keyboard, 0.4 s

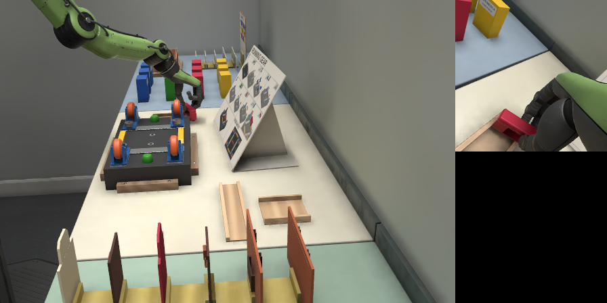R -143 517 1597, 1 100 0, 92 -1 39, 14, tips 15 31 124, 24 60 126, 6 60 126, -10 40 65. Base. Camera 566, -1 39 92, 100 3 0

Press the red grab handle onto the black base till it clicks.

> x14 thumb 0 2 -1 index 0 -3 -1 middle 0 -2 0 ring 0 0 -4
